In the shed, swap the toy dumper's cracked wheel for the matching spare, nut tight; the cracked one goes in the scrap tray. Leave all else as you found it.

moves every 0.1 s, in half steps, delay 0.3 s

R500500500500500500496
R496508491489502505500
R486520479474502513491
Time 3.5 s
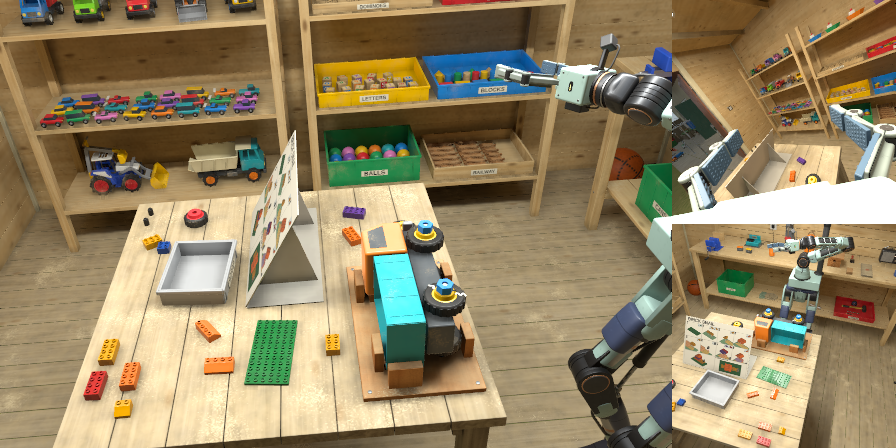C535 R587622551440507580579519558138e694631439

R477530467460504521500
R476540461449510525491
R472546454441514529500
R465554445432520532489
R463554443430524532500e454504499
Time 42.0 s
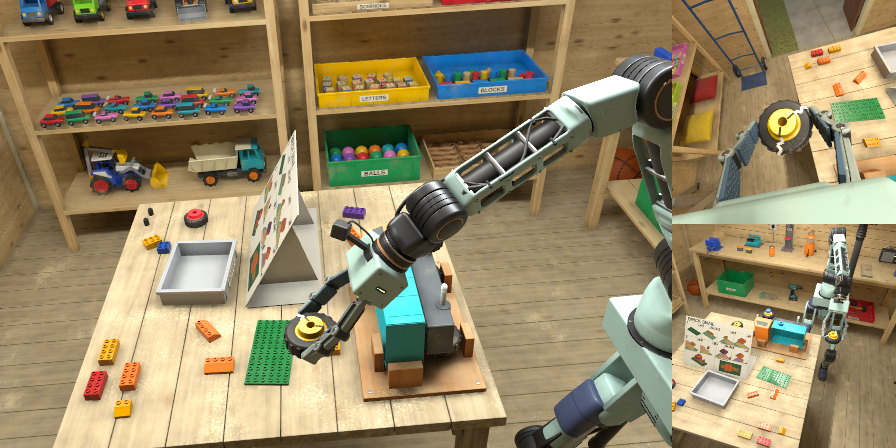C535 R481675421432573493490500599085e606593452

B504523482
B505526479
B505529476
B505532474
B506534473
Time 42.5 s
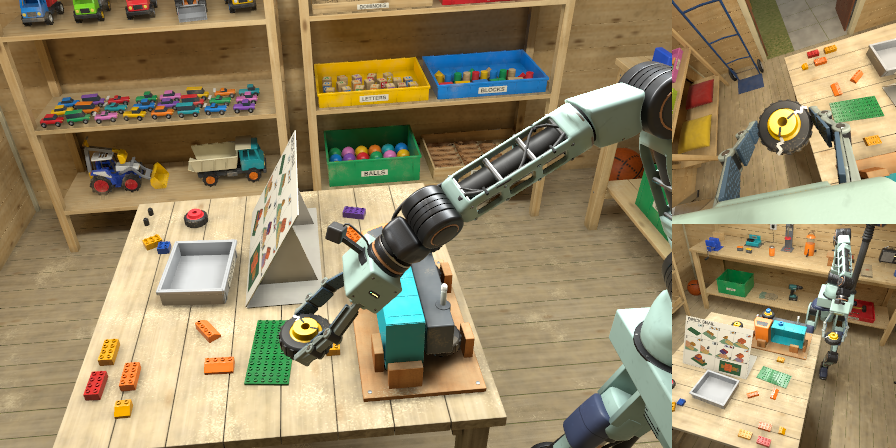C535 R478675420432573497496500600085e605593443

B507535472
B507536471
B507537470
B506538470
B506538470
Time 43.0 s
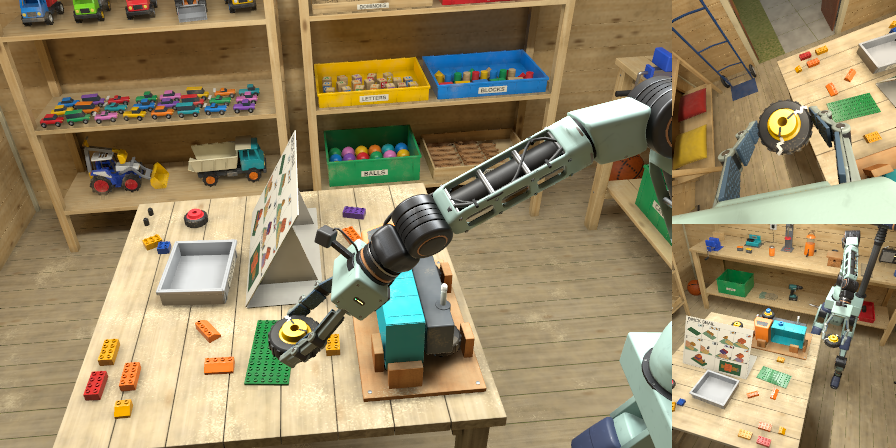C535 R473675420432573504507500600085e603593429

B507537470
B507536471
B506534473
B506532474
B505530476
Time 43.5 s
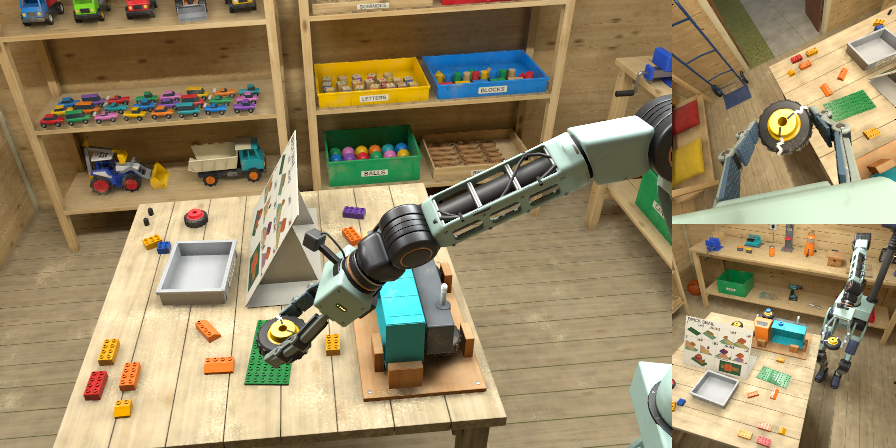C535 R468675420433573512518500598085e598593414

B505528478
B504524480
B504521483
B503517486
B502513489
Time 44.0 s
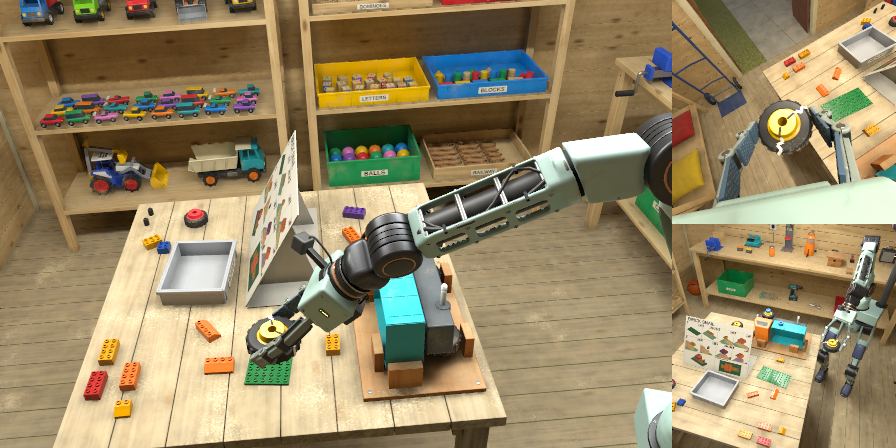C535 R465675420434573518527500596085e593593403

B501510492
B501506496
B501503499
B505504499
B512509497
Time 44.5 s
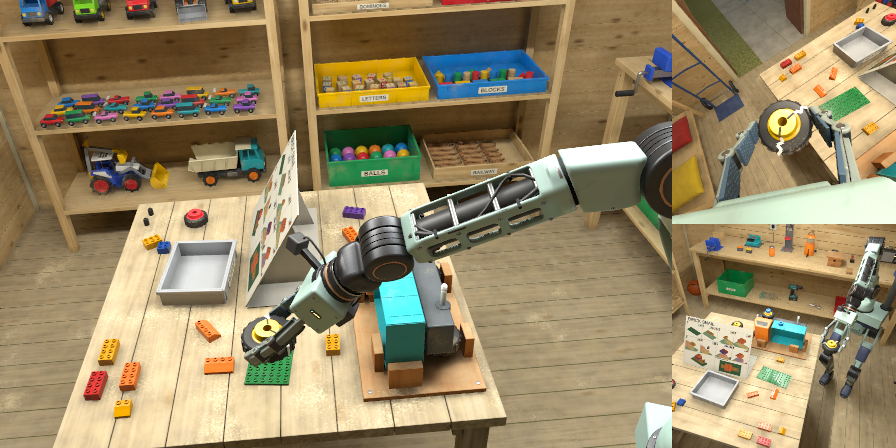C535 R463675420435573520530500595085e591593399

B519515494
B526521493
B531525492
B536529490
B539532489
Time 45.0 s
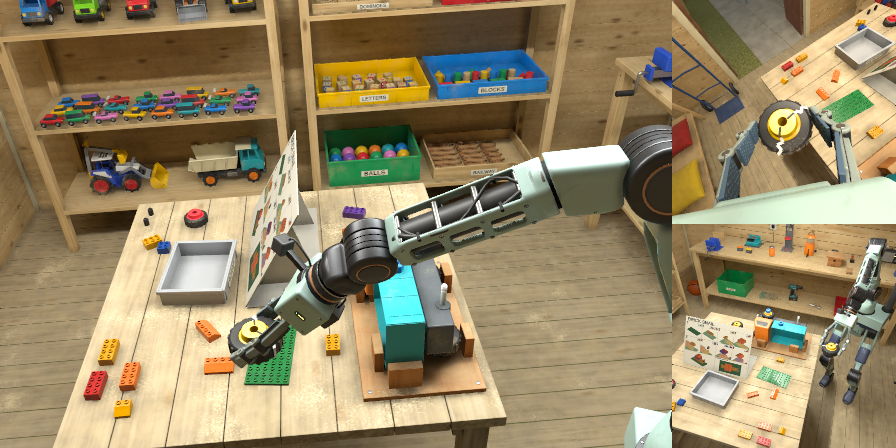C535 R455675419435573521532500595085e582593396

B541534488
B543534488
B545535488
B544535488
B541533488
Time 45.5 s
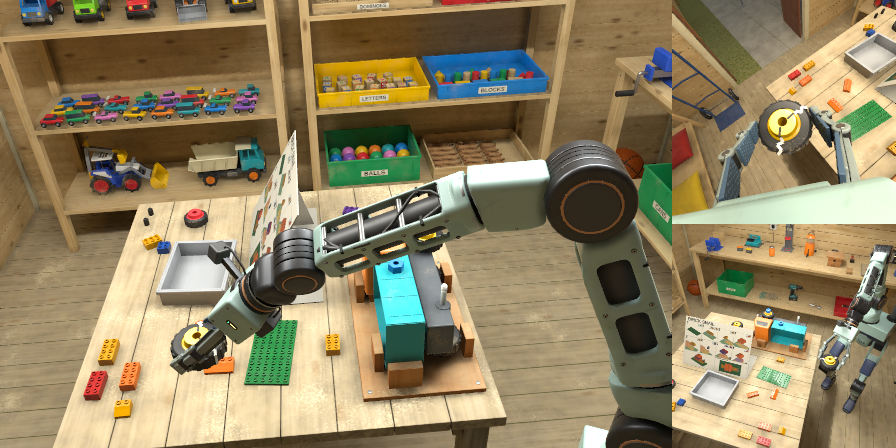C535 R430675417436573524536500593085e557593388

B538531489
B533527491
B528523492
B523518494
B517513496
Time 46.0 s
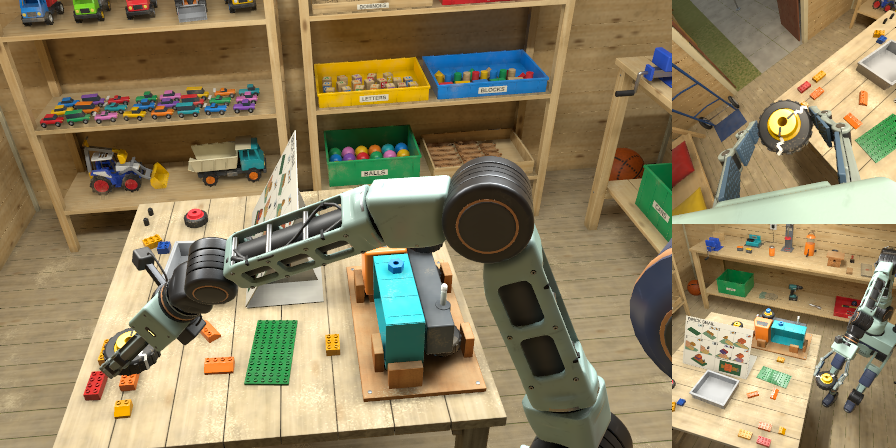C535 R405675416437573527540500592085e531593382

B509508497
B504504497
B504504493
B510508483
B517514471
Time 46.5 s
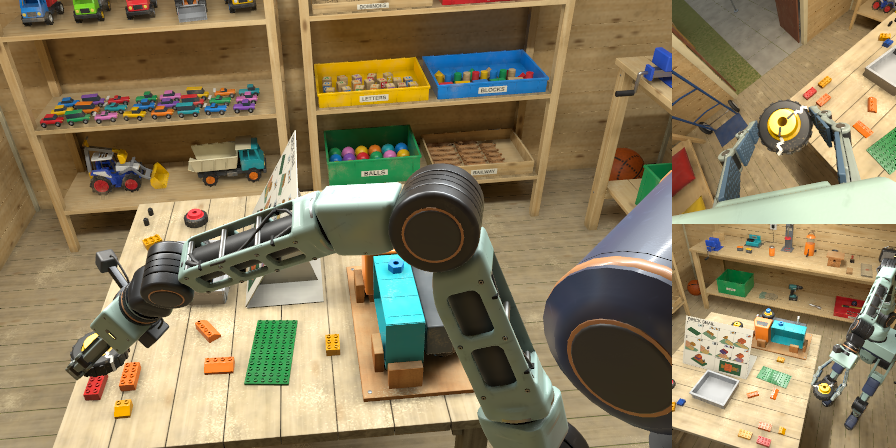C535 R396675416438573528541500591085e521593380

B524520460
B529525451
B534528444
B538530437
B540531434
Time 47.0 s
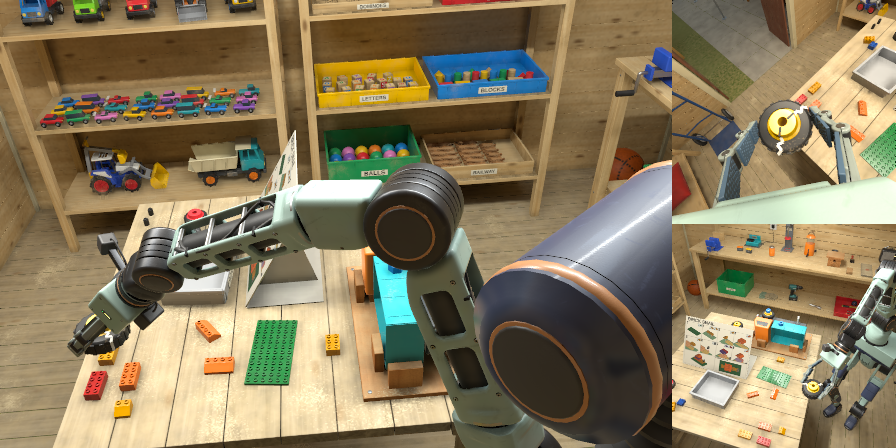C535 R392675432441573535552500586085e512593382

B542533431
B541533432
B540532433
B538530437
B534527443
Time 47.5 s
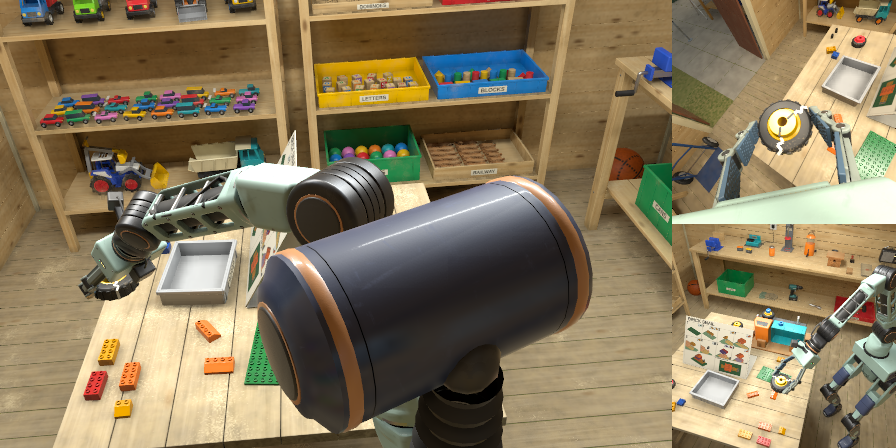C535 R389675467452573549571500570085e492593388

B530524450
B524520459
B518515468
B512510478
B506505490
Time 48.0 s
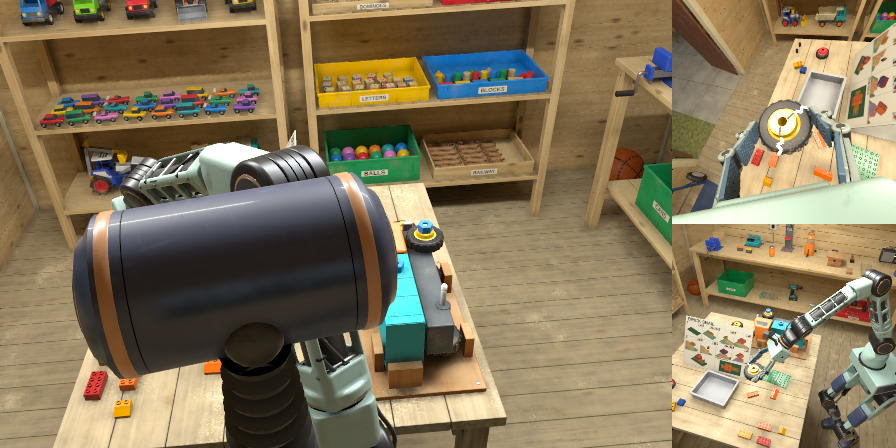C535 R393675496463573557584500554085e477593397

hold
hold
hold
hold
R499510516
